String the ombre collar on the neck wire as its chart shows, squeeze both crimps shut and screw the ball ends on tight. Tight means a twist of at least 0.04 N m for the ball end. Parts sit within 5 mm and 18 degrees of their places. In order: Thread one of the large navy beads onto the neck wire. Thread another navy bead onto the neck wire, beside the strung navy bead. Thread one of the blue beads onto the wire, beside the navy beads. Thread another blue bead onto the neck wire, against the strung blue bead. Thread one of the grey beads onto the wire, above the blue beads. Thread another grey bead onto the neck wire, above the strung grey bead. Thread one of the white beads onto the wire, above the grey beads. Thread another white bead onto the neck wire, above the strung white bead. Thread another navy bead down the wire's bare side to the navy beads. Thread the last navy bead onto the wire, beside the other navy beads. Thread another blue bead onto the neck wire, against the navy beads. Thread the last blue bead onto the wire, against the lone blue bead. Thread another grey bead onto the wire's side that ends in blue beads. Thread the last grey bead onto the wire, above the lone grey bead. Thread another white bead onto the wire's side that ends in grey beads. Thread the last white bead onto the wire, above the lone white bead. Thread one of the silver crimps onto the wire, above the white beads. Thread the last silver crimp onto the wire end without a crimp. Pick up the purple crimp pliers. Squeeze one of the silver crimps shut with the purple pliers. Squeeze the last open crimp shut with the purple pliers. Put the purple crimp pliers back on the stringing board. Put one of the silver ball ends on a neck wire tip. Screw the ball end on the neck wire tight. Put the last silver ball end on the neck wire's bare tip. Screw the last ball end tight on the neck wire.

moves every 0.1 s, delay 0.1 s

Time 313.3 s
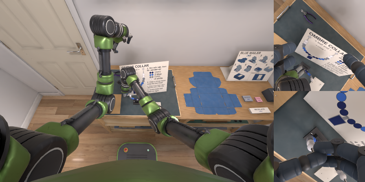C560 R486695359514596523552473581000t500500623i512501627m488505629e532640286 L479609390493591541581482555072t500545645i512457647m488456646e459630306

Rt500483507m500511502
Rt500483507i500510503m500508502
Rm500504501
Rt500498500
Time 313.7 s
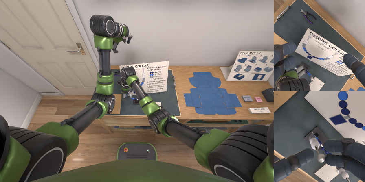C560 R486695359514596522552473581015t500483630i512515630m488515631e532640286 L479609390493591541581482555072t500545645i512457647m488456646e459630306

Rt500501499
hold
hold
Rt500501500m500499500
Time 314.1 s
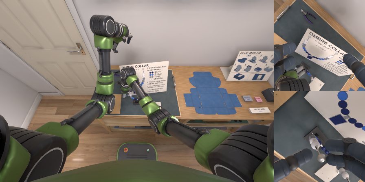C560 R486695359514596522552473581017t500482629i512516631m488516631e532640286 L479609390493591541581482555072t500545645i512457647m488456646e459630306

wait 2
R501500499500499500500
Rt500504500i500495500m500496500
Rt500505500m500495500
Rt500505500i500494500m500495500
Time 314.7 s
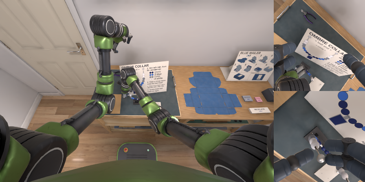C560 R486696359514596523551473582012t500485629i512514631m488514631e532640286 L479609390493591541581482555072t500545645i512457647m488456646e459630306

Rt500505500i500494500m500500499
Rt500505500i500494499
Rt500499500i500494500m500501500
Rt500506496i500496497m500492497
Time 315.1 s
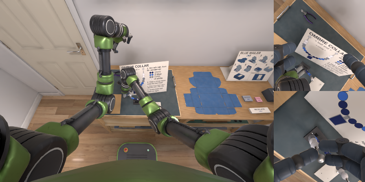C560 R486696359514596523551473582003t500490630i512507631m488514631e532640286 L479609390493591541581482555072t500545645i512457647m488456646e459630306

Rt500513490i500492494m500485493
Rt500518485i500489491m500482490
Rt500515487
Rt500513491i500491495m500484491
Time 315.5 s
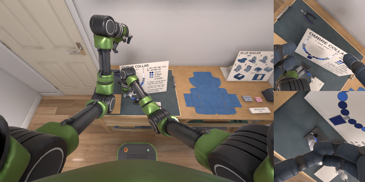C560 R486695359514596523551473582000t500499622i512501626m488508629e532640286 L479609390493591541581482555072t500545645i512457647m488456646e459630306

Rt500509495m500487492
Ri500491496
Rt500509494i500490495m500487492
Rt500509494
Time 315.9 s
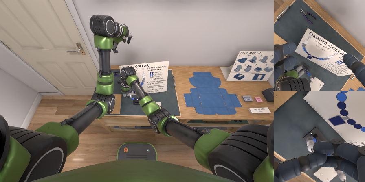C560 R486695359514596523551473582000t500500623i512501626m488506629e532640286 L479609390493591541581482555072t500545645i512457647m488456646e459630306

Rt500503498i500495498m500492495
Rt500492504i500506502m500502500
Rt500484506i500514503m500509501
Rt500483506i500514503m500511501
Rt500483506m500508501
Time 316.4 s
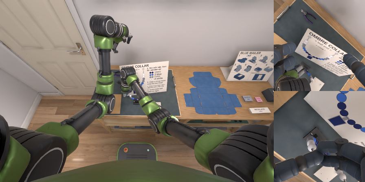C560 R486695359514596523551473582000t500493626i512509629m488511630e532640286 L479609390493591541581482555072t500545645i512457647m488456646e459630306

Rt500490503i500504501m500504501
Rt500498501
Rt500502500m500500501
hold
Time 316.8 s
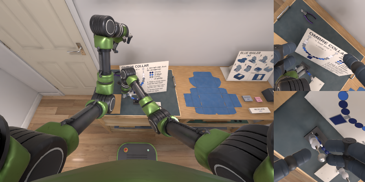C560 R486696359514596523551473582018t500481630i512516630m488516631e532640286 L479609390493591541581482555072t500545645i512457647m488456646e459630306

Rm500499500
hold
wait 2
R500499499t500504500i500496501m500495500
R500499499500501500500t500505500
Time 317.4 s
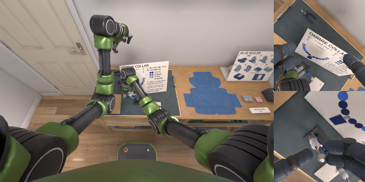C560 R486696359514596523551473582015t500483630i512515630m488516631e532640286 L479609390493591541581482555072t500545645i512457647m488456646e459630306

Rt500505500i500495500m500495500
Rt500505500i500494500m500500499
Rt500505500i500494500
Rt500500499i500495500
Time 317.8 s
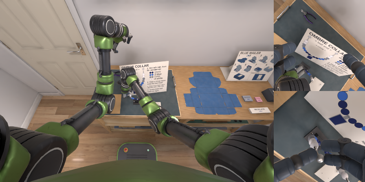C560 R486696359514596522552473581005t500489630i512509631m488513631e532640286 L479609390493591541581482555072t500545645i512457647m488456646e459630306

Rt500503497i500498498m500495498
Rt500510492i500493494m500489494
Rt500517487i500489491m500484491
Rt500517487i500489492m500483490
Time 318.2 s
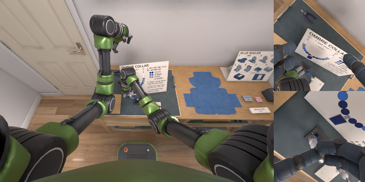C560 R486696359514596522552473581000t500493627i512503627m488512630e532640286 L479609390493591541581482555072t500545645i512457647m488456646e459630306

Rt500513491i500492496m500485492
Rt500508496i500492497
Rt500508495i500491496m500488493
Rt500509494i500490495m500487493
Rt500510494i500489495
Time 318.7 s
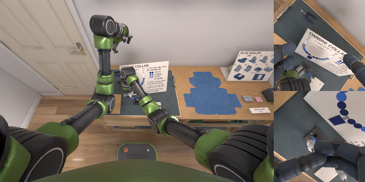C560 R486695359514596522552473581000t500501623i512502626m488506628e532640286 L479609390493591541581482555072t500545645i512457647m488456646e459630306

Rt500510493
hold
Rt500503497i500495497m500492495
Rt500492503i500506501m500502499
Rt500483506i500514503m500509501
Rt500483506i500514503m500510502
Rt500483507
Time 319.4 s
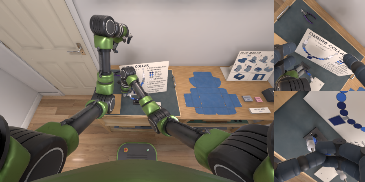C560 R486695359514596522552473581000t500497624i512506628m488508629e532640286 L479609390493591541581482555072t500545645i512457647m488456646e459630306

Rt500491503m500504501
Rt500498500
hold
Rt500502499m500499500
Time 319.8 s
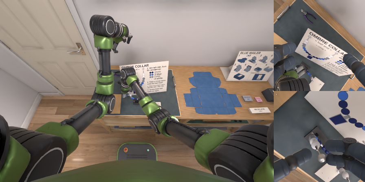C560 R486695359514596522552473581018t500481630i512516630m488516631e532640286 L479609390493591541581482555072t500545645i512457647m488456646e459630306

Rm500499500
Rt500501500
hold
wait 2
Rt500504500i500496500m500496500
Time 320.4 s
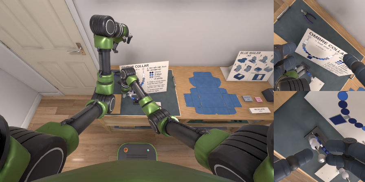C560 R486695359514596522552473581016t500483629i512516630m488516631e532640286 L479609390493591541581482555072t500545645i512457647m488456646e459630306

Rt500505500i500495500m500495500
R501499499t500505500i500495500m500495500
Rt500505500i500495500m500500499
Rt500505500i500495500m500501499
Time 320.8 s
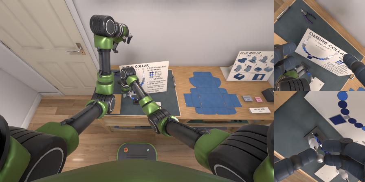C560 R486695359514596522552473581007t500488629i512511630m488512631e532640286 L479609390493591541581482555072t500545645i512457647m488456646e459630306

Rt500499500i500495500
Rt500498500i500495500
Rt500505497i500498498m500496498
Rt500513493i500494496m500491496
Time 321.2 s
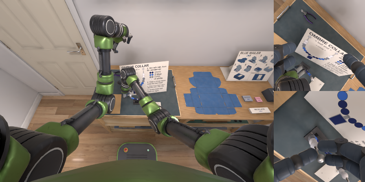C560 R486695359514596522552473581004t500488630i512506631m488514631e532640286 L479609390493591541581482555072t500545645i512457647m488456646e459630306

Rt500517488i500491493m500487493
Rt500515489i500491494m500485492
Rm500486493
Rt500508495i500492496
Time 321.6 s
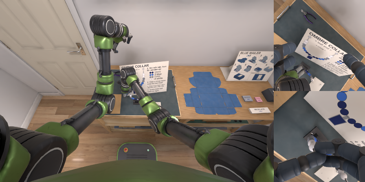C560 R486695359514596523552473581000t500500623i512502627m488508628e532640286 L479609390493591541581482555072t500545645i512457647m488456646e459630306

Rt500509494i500491495m500489494
Ri500490495
Rt500510493i500489494m500488493
hold
Rt500504497i500495497m500493496
Rt500491503i500506501m500502500
Rt500483506i500513503m500508502
